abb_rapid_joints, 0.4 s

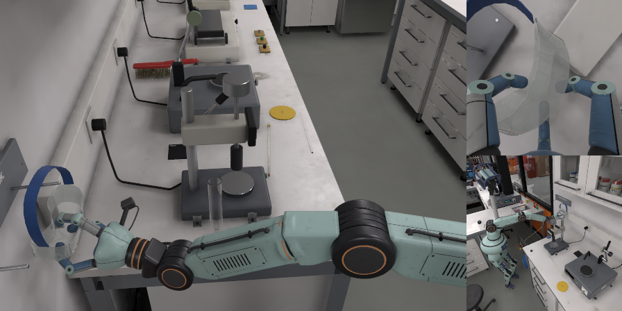R joints -32 73 40 6 -36 166, 797 490 1107, 87 47 14, 17 -3 -98, 43, tips 0 -37 136, 22 14 132, -22 12 132. Torso joints 307. Camera 161 690 1740, 52 -60 -61, -76 -65 -1
MoveAbsJ [-32.0,73.2,39.5,5.6,-35.5,165.9], vmax, fine, tool0;
g_MoveTo 42.7;
Set_thumb [0.0,-36.6,135.5];
Set_index [22.1,14.1,131.6];
Set_middle [-21.9,12.5,131.5];
Set_torso [307.2];

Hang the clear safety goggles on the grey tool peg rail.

MoveAbsJ [-32.0,73.2,39.6,5.6,-35.6,165.9], vmax, fine, tool0;
g_MoveTo 58.9;
Set_thumb [0.0,-48.4,144.4];
Set_index [34.4,20.6,140.3];
Set_middle [-34.2,19.2,139.5];
